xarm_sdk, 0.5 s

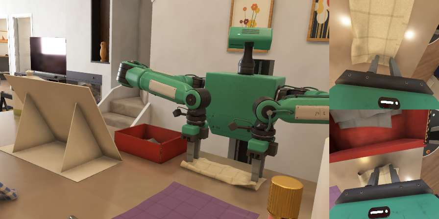R 510 0 934, 1 1 -100, -100 1 -1, 30. L 511 226 934, 0 0 -100, -100 1 0, 31. Base. Camera 1329 427 1286, -81 -55 -20, -57 82 6
right.set_servo_cartesian([510.3, 0.4, 933.8, -179.4, 0.3, -90.4])
right.set_gripper_position(233)
left.set_servo_cartesian([511.2, 225.7, 933.9, -179.8, -0.3, -90.7])
left.set_gripper_position(238)
base.move(0.0, 0.0, 0.0)

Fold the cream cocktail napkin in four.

right.set_servo_cartesian([508.2, 0.3, 941.9, -179.8, -0.1, -90.4])
right.set_gripper_position(237)
left.set_servo_cartesian([510.0, 226.6, 941.8, -180.0, 0.3, -90.7])
left.set_gripper_position(242)
